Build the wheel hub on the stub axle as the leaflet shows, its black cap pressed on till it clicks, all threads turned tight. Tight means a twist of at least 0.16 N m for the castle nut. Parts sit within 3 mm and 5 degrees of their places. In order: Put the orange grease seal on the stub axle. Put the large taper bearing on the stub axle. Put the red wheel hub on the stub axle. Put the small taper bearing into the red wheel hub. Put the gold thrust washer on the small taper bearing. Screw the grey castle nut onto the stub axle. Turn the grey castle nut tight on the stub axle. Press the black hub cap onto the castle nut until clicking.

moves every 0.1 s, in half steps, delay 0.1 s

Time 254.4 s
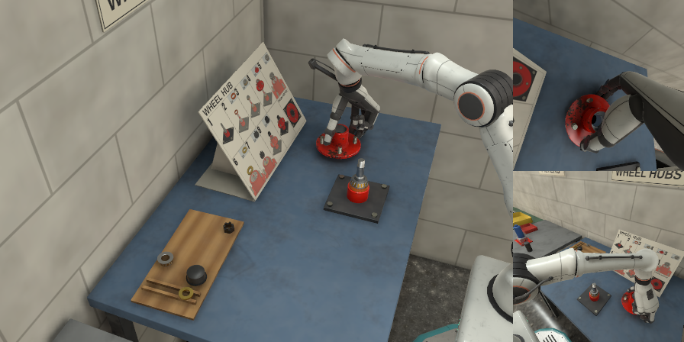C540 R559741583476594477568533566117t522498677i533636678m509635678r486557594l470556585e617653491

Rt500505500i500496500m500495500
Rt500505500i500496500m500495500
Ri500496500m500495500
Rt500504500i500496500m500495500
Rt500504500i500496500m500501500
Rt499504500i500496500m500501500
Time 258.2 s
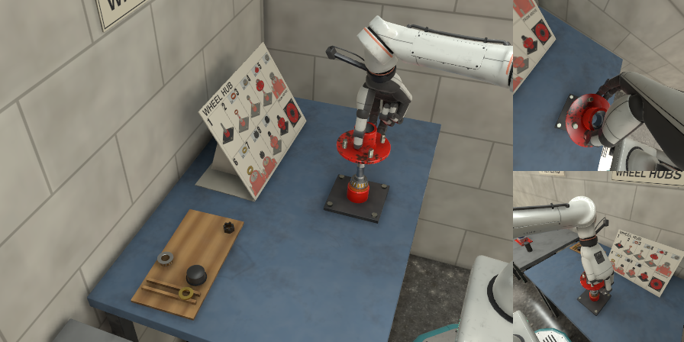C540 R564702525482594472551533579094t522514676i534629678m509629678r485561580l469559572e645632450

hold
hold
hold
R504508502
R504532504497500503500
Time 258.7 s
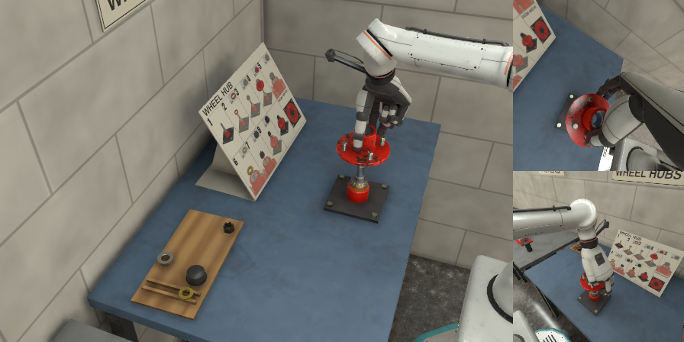C540 R564703526482594472551533579094t522514676i534629678m509629678r485561580l469559572e644632451

R505558503
R504568502
R504562499
R503548497
R504530499
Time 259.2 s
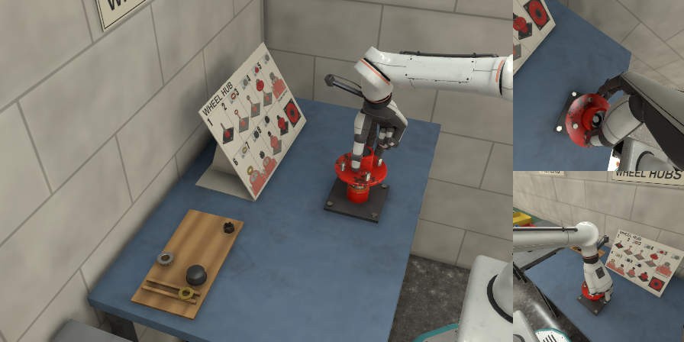C540 R564722526482594471551535579094t522514676i534629678m509629678r485561580l469559572e643632452

R503518500
R503512500
R503510500
R503502500
hold
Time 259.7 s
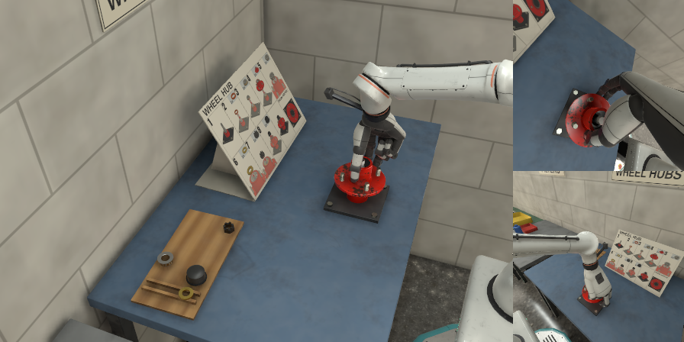C540 R564728526481594471551534579094t522514676i534629678m509629678r485561580l469559572e642632452

hold
R501500499500500500500t500512500i499491501m500491500
Rt500499500i500499500m500499500
Ri500501500m500501500
Rt500499500i500501500m500501500
Rt500499500i500502500m500502500
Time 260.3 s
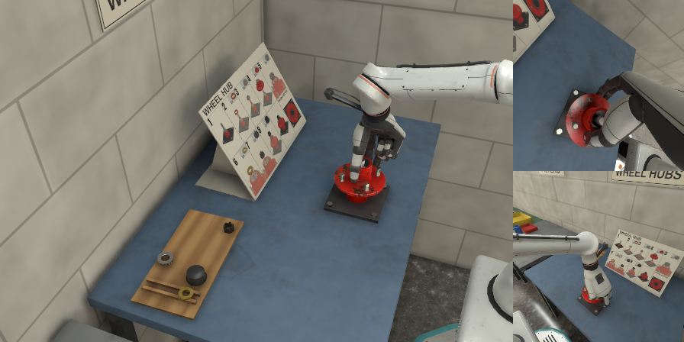C540 R564728526481594471551534579099t522511676i534632678m509632679r485561580l469559572e642632453

Rt500498500i500502500m500502500
Rt500487500i500508500m500509499r500500504l501498505
Rt500481500i500509500m500510499r500499506l500498505
Rt500487500i499505500m500506499r500499504l501497508
Rt500496500i499499500m500499500r500496506l500499505
R501490499i500496500m500496500r500498505l500501504
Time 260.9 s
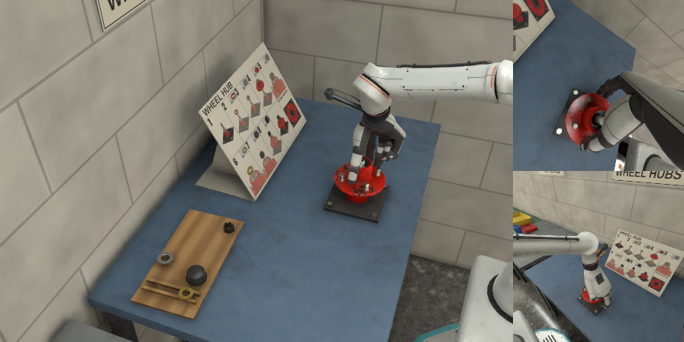C540 R564729526481594471551534579126t522494676i534641678m509641678r486559585l469556579e642632453

R503472500i500497500r500498505l501500502
R501450501t500501500r500500503l501500502
R500432500r500500503
R500420500r500500503l500499502
R500420500r500500502
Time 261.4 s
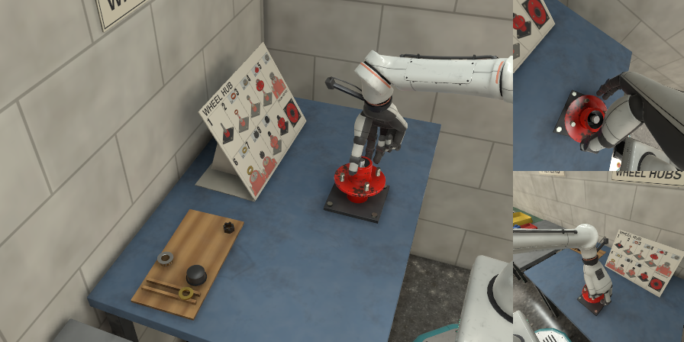C540 R564717526481594471551534579120t522496676i534637678m509638678r486557592l469557583e644632451

R500434500l501499501
R500452500l501500501
R501474499
R501488499
hold
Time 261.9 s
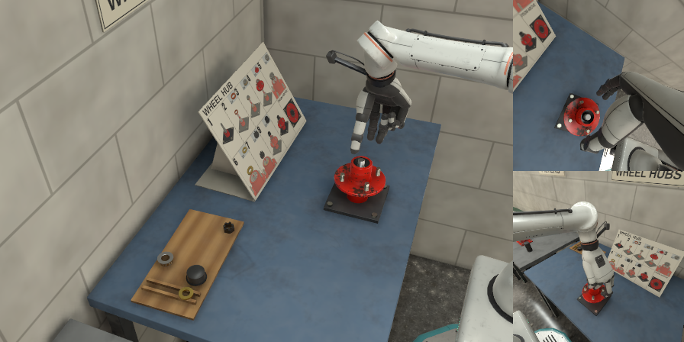C540 R565703526481594471551534579120t522496676i534637678m509637678r486557594l470556585e644632451

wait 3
R501500501
hold
R501500501
hold
hold
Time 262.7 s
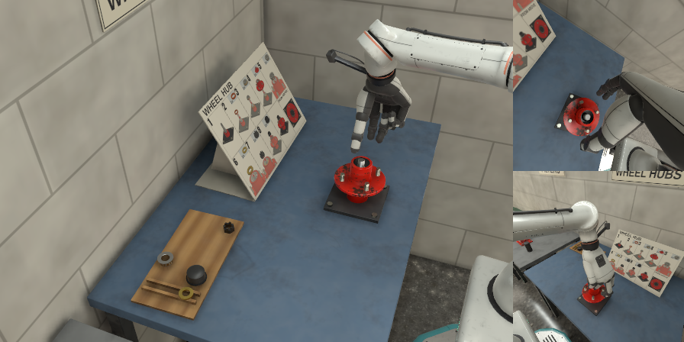C540 R565703526481594471551534579120t522496676i534637678m509637678r486557594l470556585e644632451

hold
Ri500501500m500498500
Rt500497500i497504500m499480497
Rt500493500i493508500m498444475
Rt500490499i491506499m499435449
Rt500492499i491506498m501453436
hold
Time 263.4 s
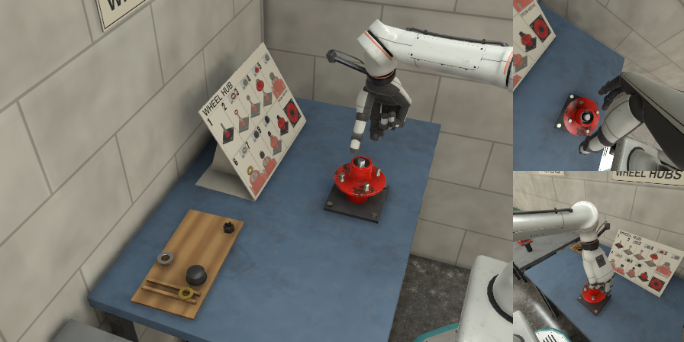C540 R565703526481594471551534579100t521487676i525645678m507572637r486557594l470556585e644632451

hold
Rm500499495
hold
R497494497t500509501i500489502m500500499
R485484492501498501500t500514501i500484502
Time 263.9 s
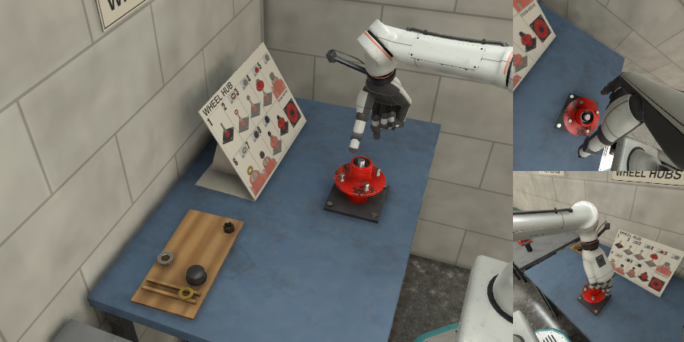C540 R565703526481594471551534579099t522485675i521648676m508562606r486557594l470556585e644632451

R467482484505494503500t500515501i500484501
R439498471508490503500t500513500i500488500
R419516460510486505500t500513500i500489500
R406524455509484508500t500513500i500488500
R405524453509484508500t500513500i500488500
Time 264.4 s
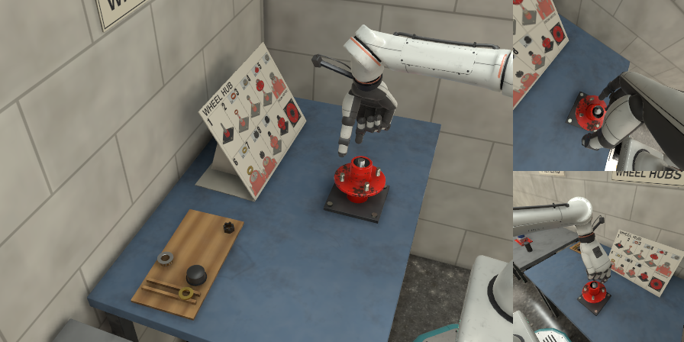C540 R547704518481595476541530586060t522510677i521621678m508562606r486557594l470556585e639633452

R405524453509486508500t500510499i500488494
R404524452511486509500t500509494i501488486
R405522453511484509500t500509487i502490481
R403522455509484510500t500508486i500497491
R403524455509486510500t500503492i500498495
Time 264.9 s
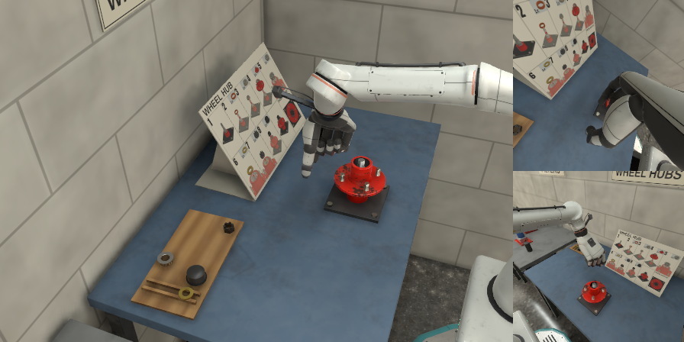C540 R522710507479596482528523593035t522526667i523603661m508562606r486557594l470556585e627635452

R406524455509486510500t501508492i501491496
R406522455508486512500t501505494i501496496
R406522455509486513500t501501496i500502500
R406524455509486513500i499505501
R406524455508486512500
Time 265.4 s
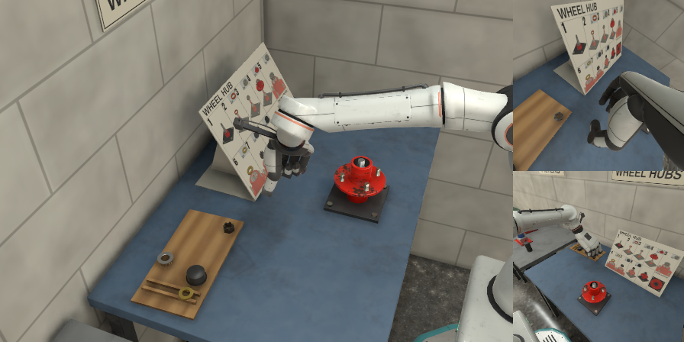C540 R495717494474596488514516598028t523532657i523601658m508562606r486557594l470556585e612641451

R405522456508486512500
R403522455508484512500
R405522456508484512500
R405524456508486515500
R403524458508486515500
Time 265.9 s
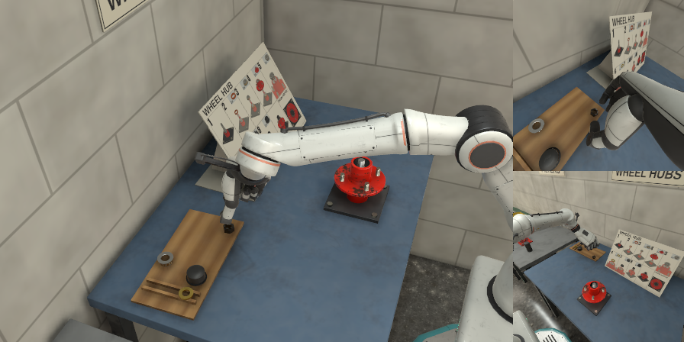C540 R469724482468594491499509600030t523531657i523602658m508562606r486557594l470556585e595652447

R406522458506486513500
R406522458506486513500
R407526459506486513500
R416532463506488513500
R438536475505492512500
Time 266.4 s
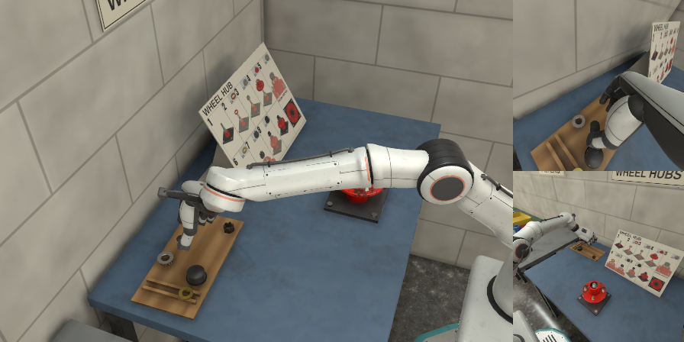C540 R440732469460591493485502599030t523531657i523602658m508562606r486557594l470556585e579670443

R467534487
R489526497501498504500
R499512501
hold
hold
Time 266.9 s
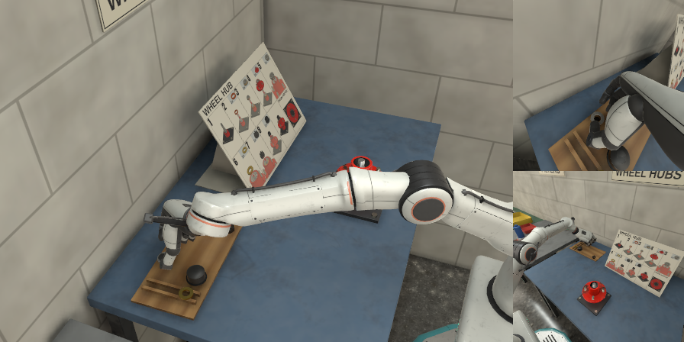C540 R435739467457590493483500599030t523531657i523602658m508562606r486557594l470556585e576674442

hold
hold
R503496503
hold
R504496502
R504496502
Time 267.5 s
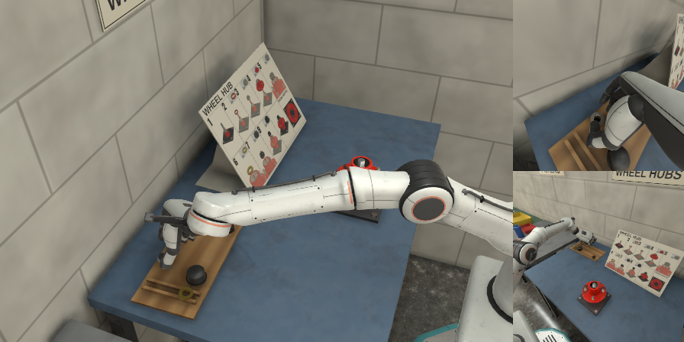C540 R435738467457590493483500599030t523531657i523602658m508562606r486557594l470556585e576674442

hold
hold
R501512501
R501526501
R503538500
R503536500
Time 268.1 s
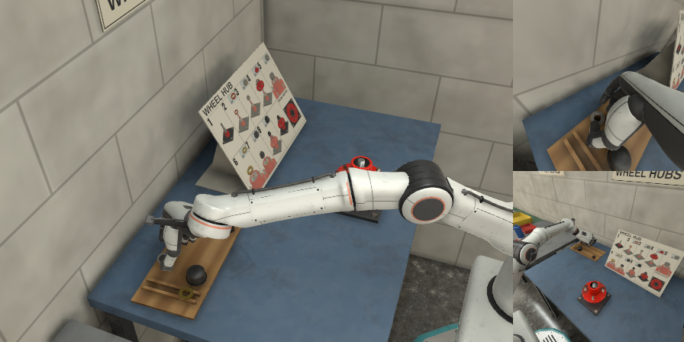C540 R435742467457590493483500599030t523531657i523602658m508562606r486557594l470556585e576675442

R503530500499500501500
R504522502
hold
R501500501
hold
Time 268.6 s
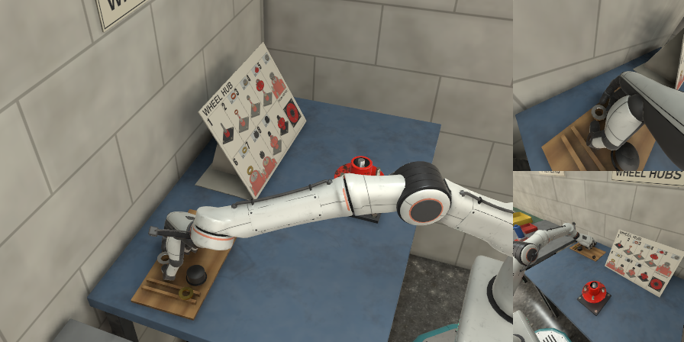C540 R435749467457590492483500599030t523531657i523602658m508562606r486557594l470556585e575676443

R503498500
hold
hold
hold
R503496500
hold
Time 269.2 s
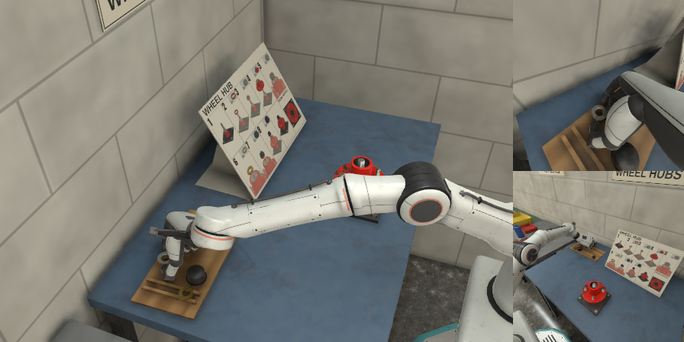C540 R435749467457590492483500599030t523531657i523602658m508562606r486557594l470556585e575676443

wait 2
Rt500503498i501497499
R503498500500498500500t500505498i501495499
hold
R501498501500500500500i500496499
Ri500494499
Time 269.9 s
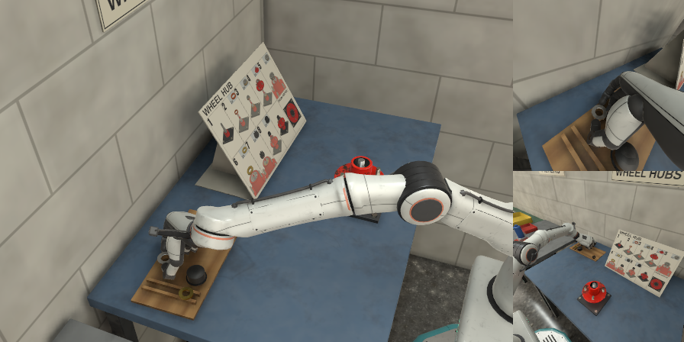C540 R435749467457590492482500598023t523535655i524597657m508562606r486557594l470556585e575676443

R503498500t501504500i501494500
Rt501505500i501495500
Rt500500499i500499499
Rt500502498i500497498m500500498r500501499l500500499
Rt500504498i500495497m500499495r500500496l501500496
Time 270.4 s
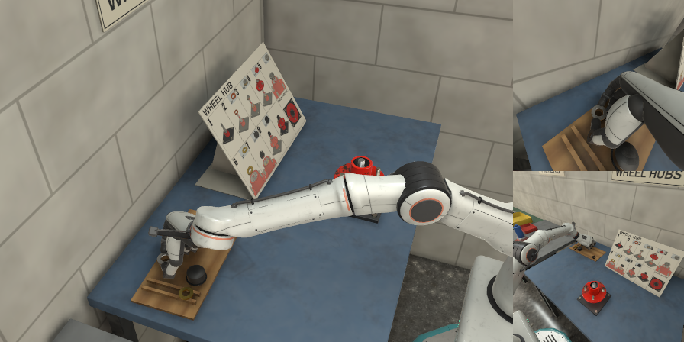C540 R435749467457590492482500598020t523537655i524594657m509562606r486557594l470556585e575676443

Rt501506499i501494498
Rt501505499m500500495r500500496l501501496
Rt501506499i501494499m500500495r500500496l501501496
Rr500500496
Ri501494498m501500496r500501496l500501497
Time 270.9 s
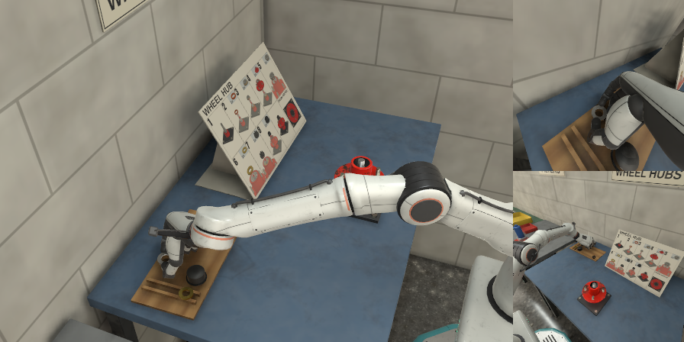C540 R435749467457590492482500598018t524538655i525592656m509561597r486557587l470557579e575676443

R501500501m501500496r500501496l500501497
hold
Rm500501496r500501496l500501497
hold
hold
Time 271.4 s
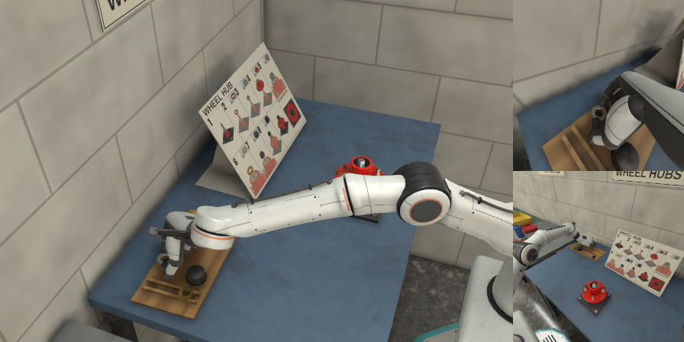C540 R435749467457590492482500598018t524538655i525592656m509562591r486558581l469559574e575676443

R503478500m500502498r499502499l500501499
R504456502
R512428505501502501500t501507498i501494498r499502499
R526416511500504500500
R551418521500508500500
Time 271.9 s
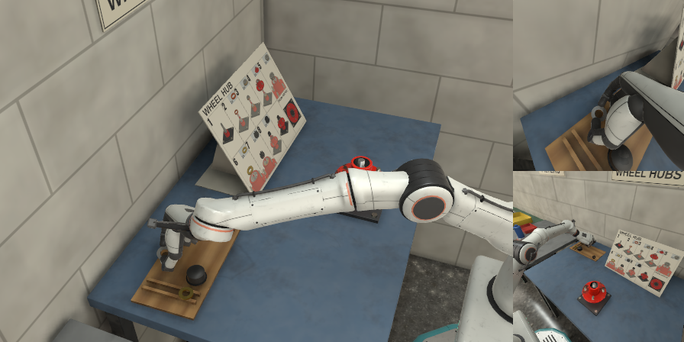C540 R438736468457590493484500599018t524538655i525590656m509564589r486560580l469560573e579670443

R575436533500510500500
R588458539500512500500
R597472542499514499500
R601482544500514497500
R602480546500514497500
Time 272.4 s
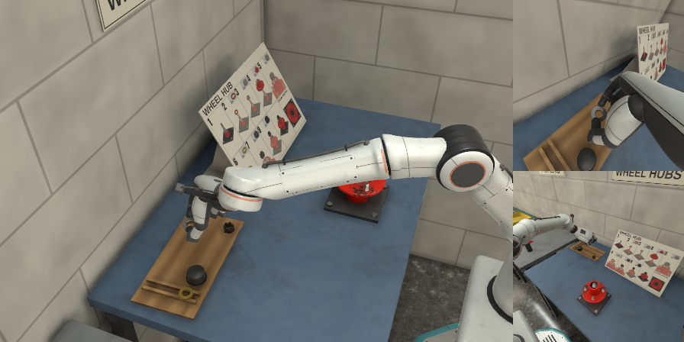C540 R458725477455589497494500600018t524538655i525590656m509564589r486560580l469560573e597650445

R601480544500514497500
R598480544500514497500
R598482544500514497500
R600480543500514497500
R598480544500516497500
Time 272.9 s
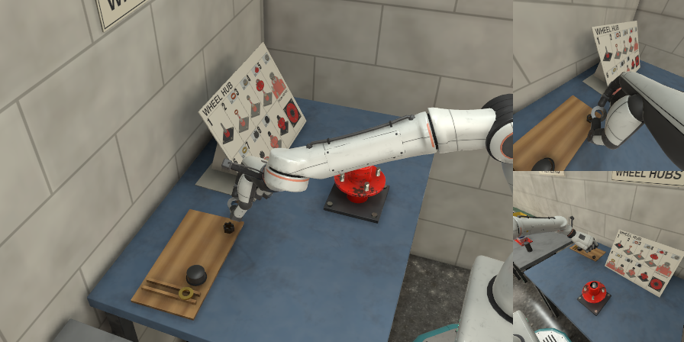C540 R487720490455589503507501600018t524538655i525590656m509564589r486560580l469560573e618638447

R598480544500516497500
R598480544500514497500t501508497i501496500r500501499
R601480544500514497500
R601480544500516497500
R600480543500516497500
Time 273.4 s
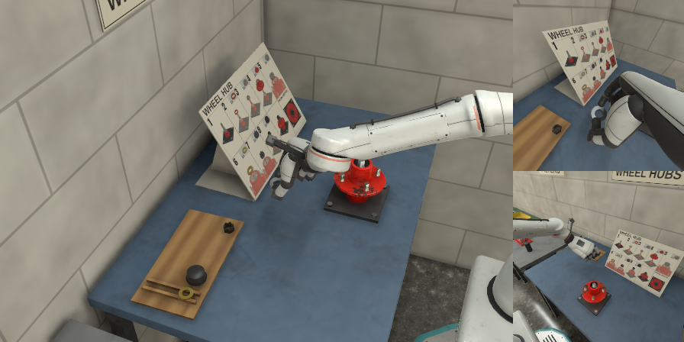C540 R511715501456590508519501598018t524539655i525591657m509564589r486561579l469560573e638633447

R597480542501514499500
R598480544501514499500
R597480542500514497500
R598480544500516497500
R598482544500516497500
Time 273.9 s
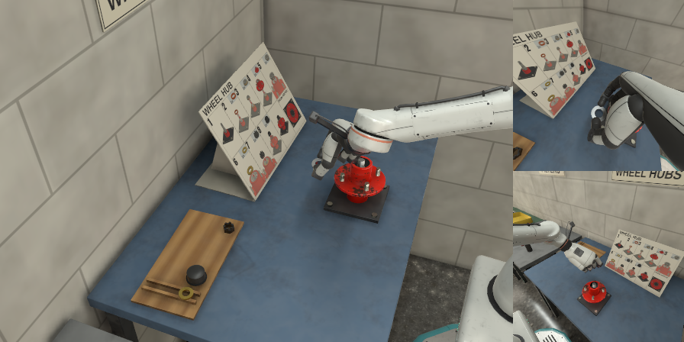C540 R538710513458590513532501595018t524539655i525591657m509564589r486561579l469560572e657632443

R597484542500514497500
R588492539500514497500
R576502534500512497500
R546518521500508497500
R519526510i500494497
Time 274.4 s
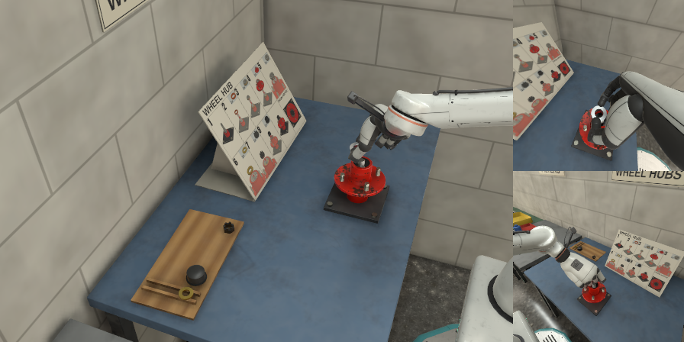C540 R561708523460590518542501591018t524539655i525591657m509564589r486561579l469560572e668633437

R505520503
R501506501501502499500
hold
hold
hold
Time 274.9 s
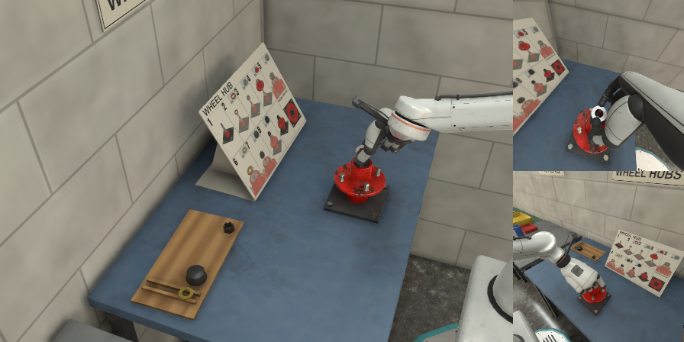C540 R562712524461590519543500590018t524538655i525590656m509564589r486561579l469560572e668633437

hold
hold
R500500500
hold
R500500500
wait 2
R500510500
R499518499i501495499
R499520499
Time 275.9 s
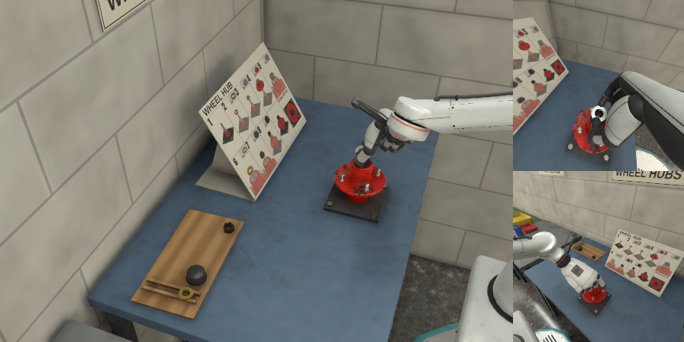C540 R562714524461590519543500590018t524538655i525590656m509564589r486561579l469560572e667633438

R499514499
R500512500
R501514501
R501512501
R503510500
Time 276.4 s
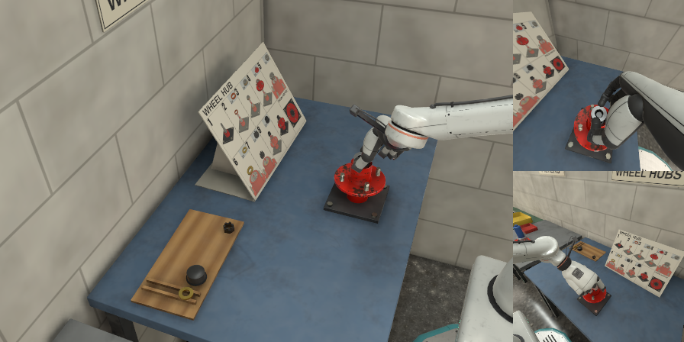C540 R561718524461590519543500590018t524538655i525591657m509564589r486561579l469560572e666633438

R501506501
hold
hold
hold
Rt500504498i500498499
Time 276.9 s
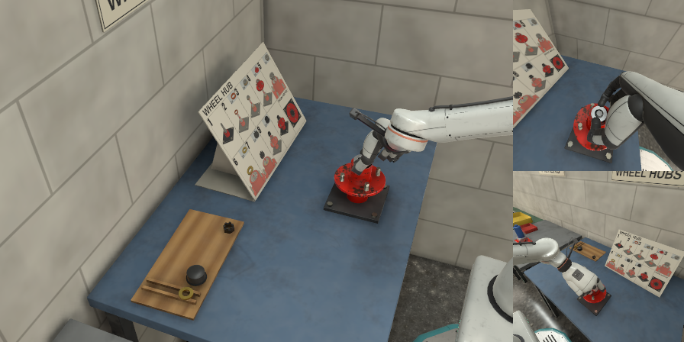C540 R561719523461590519543500590018t524538655i525590657m509564589r486561579l469560572e665633438

Rt500501500i500499500
Rt500499500i500501500
R501496501t500498500i500502500
R503478500t500498500i500503500
R501460499t499496500i499506500m500499504r500499502l500499502
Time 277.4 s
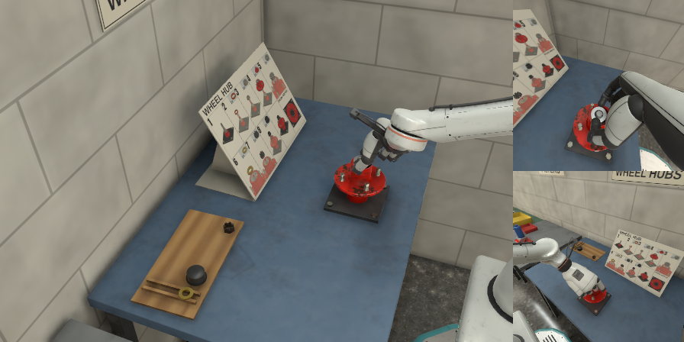C540 R561717524461590519543500590021t524536655i525593657m509564589r486561579l469560572e666633438

R500456500t499496500i499507500m500499508r500496505l501497507
R500464500t500498499m500499508r500497509l500498505
R500478500m499500509r500499505l501498507
Rm499499508r500500503l501499506
Rm500499506r500500503l501498504
